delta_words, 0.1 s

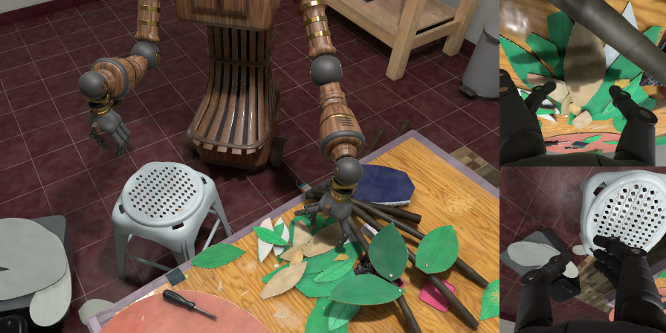R -427 981 988, 0 100 0, 97 0 -23, 33, tips 0 -26 144, 23 25 147, 0 25 147, -23 25 147. L 229 1103 748, -13 98 -17, 68 -3 -73, 84, tips 0 52 145, 23 -103 129, 0 -50 147, -23 -103 129. Camera 1149, 0 74 68, 100 0 0

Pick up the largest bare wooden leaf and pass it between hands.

R right 0 open 1t500500500i500500500m500500500r500500500 L down 6 open 1t500500500i500501500m500500500r500501500
